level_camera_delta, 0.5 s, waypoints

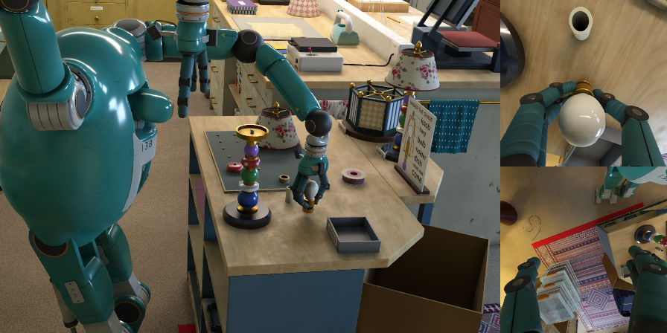R -89 402 1167, 0 100 0, 12 0 99, 126, tips 0 -75 146, 12 74 147, -12 74 147. L 216 845 1612, -1 100 1, 87 0 49, 21, tips 0 20 145, 12 -19 146, -12 -19 146. Base. Camera 1651, 2 42 91, 100 -6 0

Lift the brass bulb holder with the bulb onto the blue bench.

R500500500500500500500 L500508500499500499485t500482493i500512496m500514495 B500500500
